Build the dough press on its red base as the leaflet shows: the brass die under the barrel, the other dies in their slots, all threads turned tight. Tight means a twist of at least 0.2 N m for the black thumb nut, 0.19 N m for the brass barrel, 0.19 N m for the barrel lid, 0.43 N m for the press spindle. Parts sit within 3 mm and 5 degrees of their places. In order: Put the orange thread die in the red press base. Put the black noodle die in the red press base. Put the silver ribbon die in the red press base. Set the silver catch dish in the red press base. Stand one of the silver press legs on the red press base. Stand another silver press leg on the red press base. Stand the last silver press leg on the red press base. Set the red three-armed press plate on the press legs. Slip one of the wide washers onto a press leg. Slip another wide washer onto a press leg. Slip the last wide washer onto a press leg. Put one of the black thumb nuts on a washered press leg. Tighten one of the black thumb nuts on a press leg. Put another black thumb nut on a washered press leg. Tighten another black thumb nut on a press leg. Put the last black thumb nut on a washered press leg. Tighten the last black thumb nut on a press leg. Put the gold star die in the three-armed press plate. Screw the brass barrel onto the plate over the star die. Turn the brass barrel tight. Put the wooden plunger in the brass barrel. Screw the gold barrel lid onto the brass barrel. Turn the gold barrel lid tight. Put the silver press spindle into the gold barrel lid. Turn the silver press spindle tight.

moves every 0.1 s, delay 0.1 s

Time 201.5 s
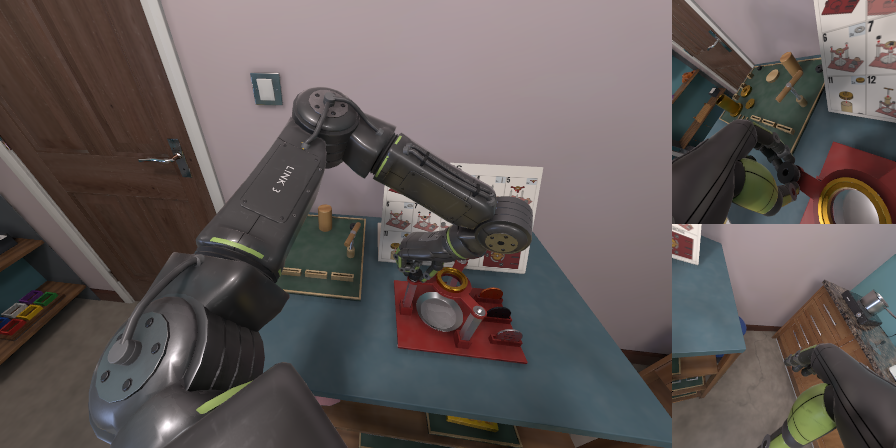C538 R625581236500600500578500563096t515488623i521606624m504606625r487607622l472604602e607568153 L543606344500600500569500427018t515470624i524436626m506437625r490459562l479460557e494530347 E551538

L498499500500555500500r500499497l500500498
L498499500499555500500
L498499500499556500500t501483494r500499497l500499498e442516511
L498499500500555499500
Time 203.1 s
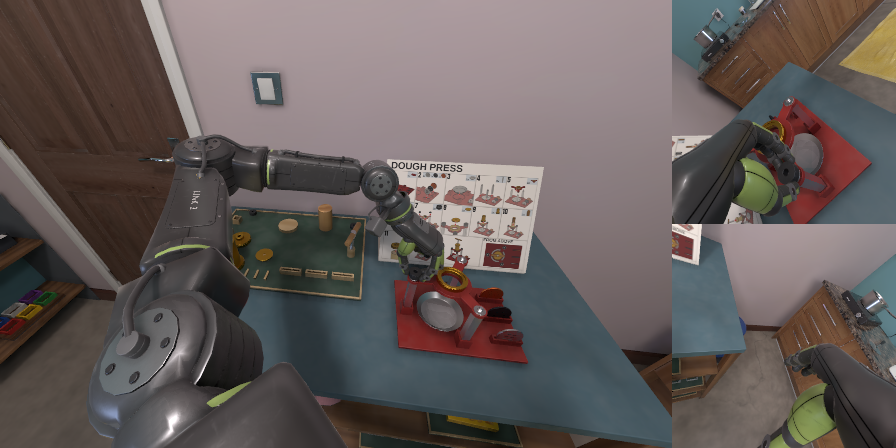C538 R625580236501600500578499563096t515488623i521606624m504606625r487607622l472604602e607568153 L543606345500600500408500538018t515470624i524436626m506437625r490458556l478458551e447550352 E551538

L500499500500552501500
L500499499500555501500
L500500499500556500500
L500500499500556500500e553500499
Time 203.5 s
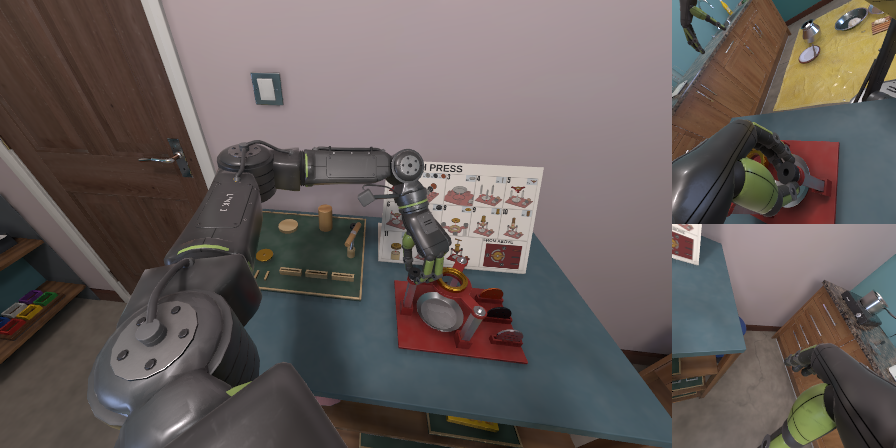C538 R625580236501600500578499563096t515488623i521606624m504606625r487607622l472604602e607567153 L543606345500600500459500591018t515470624i524436626m506437625r490458556l478458551e464553355 E551538

L499499499500556500500
L499499500501557500500e548496493
L500500500501557500500e543486490
L500499499502556500500e536477489
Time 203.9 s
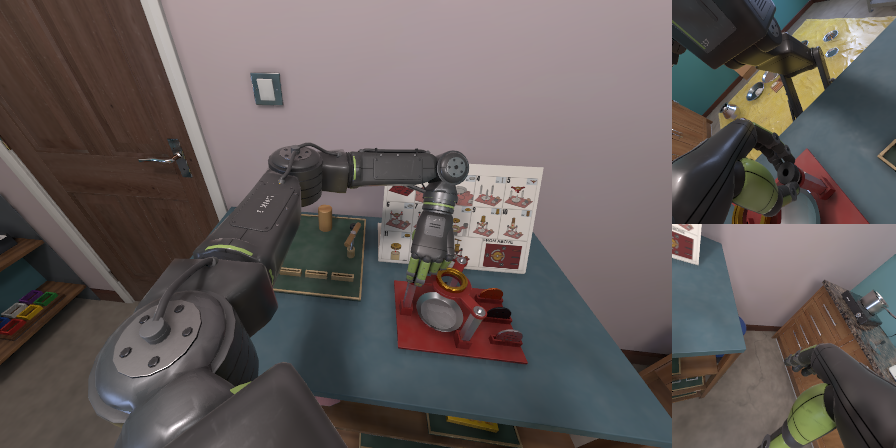C538 R625581236501600500578499563096t515488623i521606624m504606625r487607622l472604602e607567152 L543606344501600499542501591018t515470624i524436626m506437625r490458556l478458551e485553353 E551538

L499499500502555500500t500483495i499512496m499507498r500499500e529473488
L499499500501549500500e520478490
L498499500501539500500
L499499501501523500500
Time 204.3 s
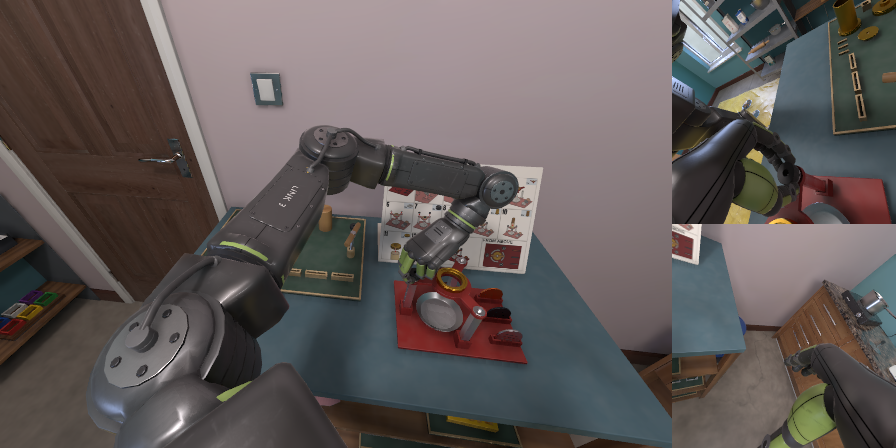C538 R625581236500600500578500563096t515488623i521606624m504606625r487607622l472604602e607567153 L543606344500600499595500532017t515470624i525437626m506438625r490457556l478458551e496543349 E551538

L499499501500509500500
L499499500500502500500
hold
Lt501485496i498509498m500505498
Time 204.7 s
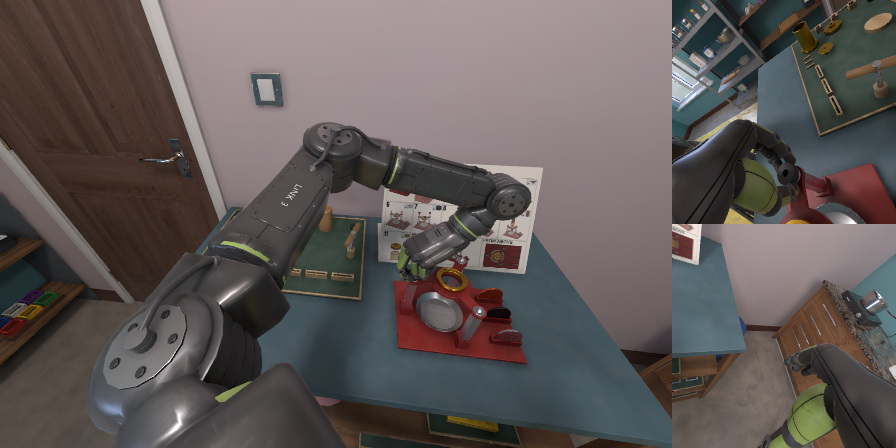C538 R625581236501600500578499563096t515488623i521606624m504606625r487607622l472604602e607567152 L543606344500600500599500512017t514470624i525437626m506438625r490457556l478458551e498543349 E551538

Lt500494498i499504499m500502499
Lt500501500i500499500m500499500
Lt500503500i500497500m500497500
L499499500500499500500t500504500i500495500m500496500
L499500500500490500500t501505500i500494500m500494500r500502503l501502502
L498500500500478500500t501503500i499496500m500496500r500503504l501503503e498502501
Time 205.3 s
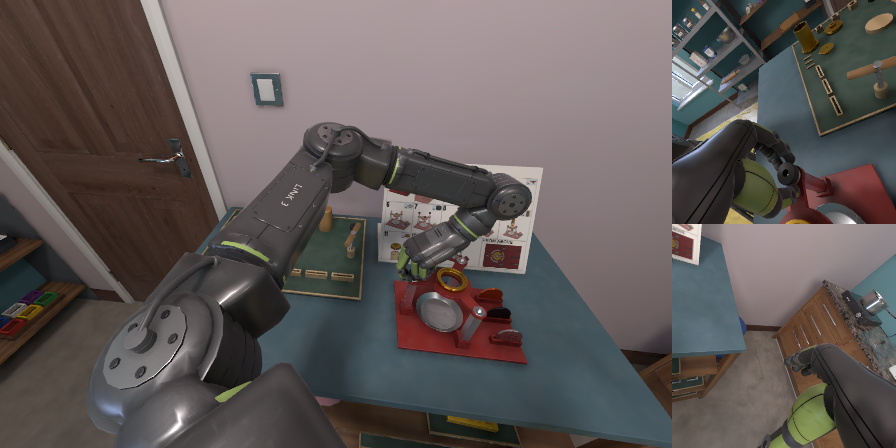C538 R625581236500600500578499563096t515488623i521606624m504606625r487607622l472604602e607567152 L543606344500600500599500512024t514473624i525434626m506435625r490457556l478458551e498543349 E551538

L498499501500464500500t501501500i499499500r500502507l501502505
L498499501501452500500e486506506
L498500501500446499500m501500500r500501503l500500503
L498499501500444499500r500500502e469502509
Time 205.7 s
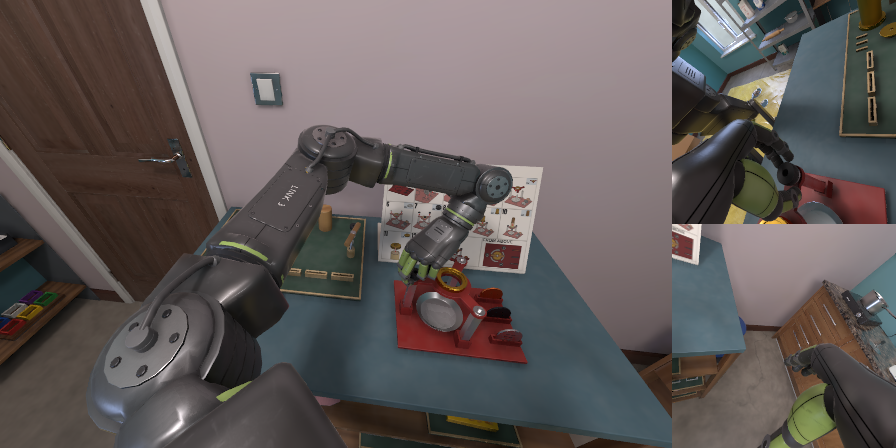C538 R625581236500600500578499563096t515488623i521606624m504606625r487607622l472604602e607567153 L543606344499600500580500560030t515476624i524430626m506431625r490460562l479461556e494544350 E551538

L497499501500444500500r500500502l500500502
L498499500500444500500r500500502
L498499500500444499500r500500502l500500502e451499505
L498498500500444499500
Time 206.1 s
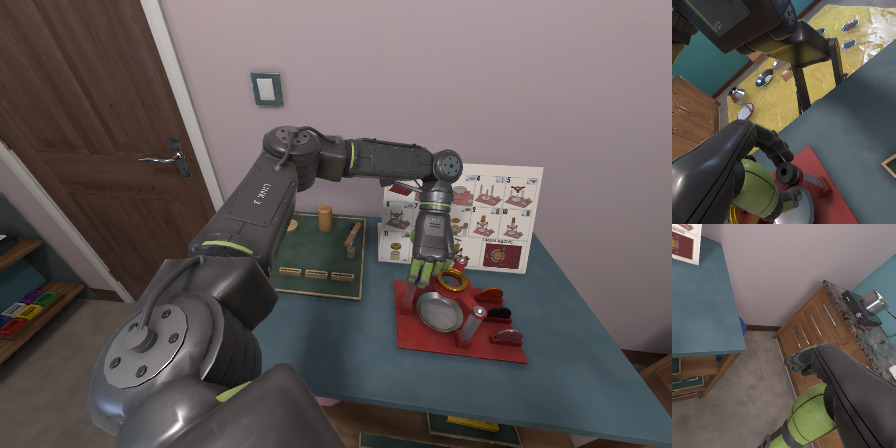C538 R625580236501600500578499563096t515488623i521606624m504606625r487607622l472604602e607567152 L543606345499600500508500600030t515476624i524431626m507431625r490460565l478461558e478546354 E551538

L498498499500444499500
L498499499501445499500e449497494
L499499498501450499500
L499498498500457498500
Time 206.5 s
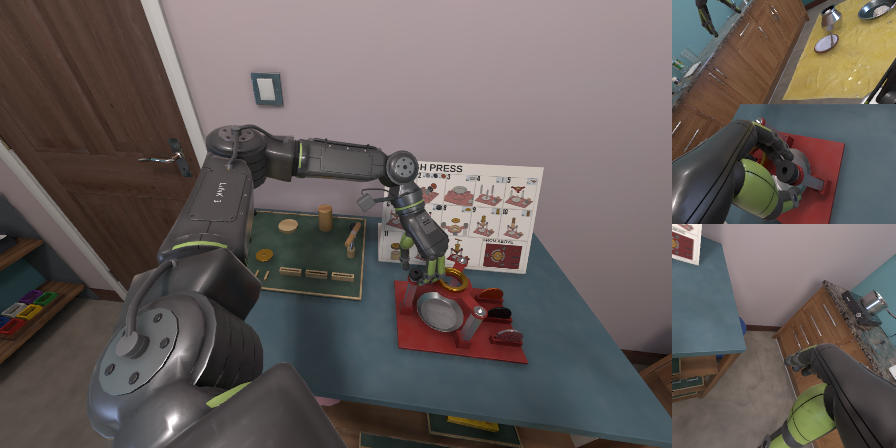C538 R625580236501600500578499563096t515488623i521606624m504606625r487607622l472604602e607567152 L543606345498600500430499572030t515476624i524431626m507431625r490460566l478461559e457544353 E551538

L499498498500462499500
L499499498500464499500
L500499498500466499500
L500499498500467500500e494504499
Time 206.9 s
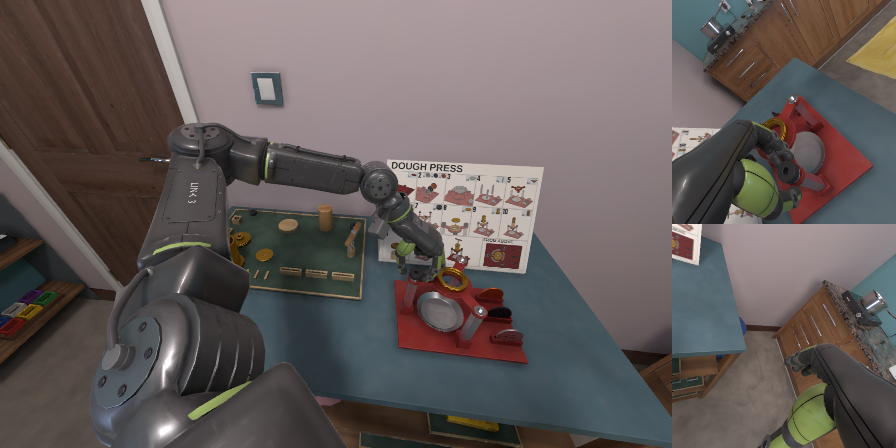C538 R625580236501600500578499563096t515488623i521606624m504606625r487607622l472604602e607567153 L543606345500600500402500518030t515476624i524431626m507431625r490460566l478461559e446543351 E551538

L499499498500466500500e498513502
L499499499500463500500
L500498500500461500500
L500499499500458500500
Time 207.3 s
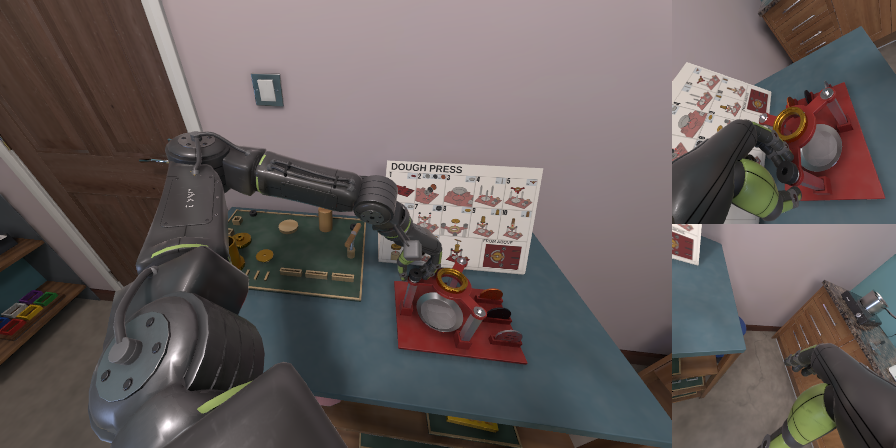C538 R625581236501600500578499563096t515488623i521606624m504606625r487607622l472604602e607568153 L543607344499600500406499467030t515476624i524431626m507431625r490460566l478461559e445547351 E551538

L500499499500453500500
L501499499501449500500e551487506
L501499499501446501500
L500499499500444501500e560489499
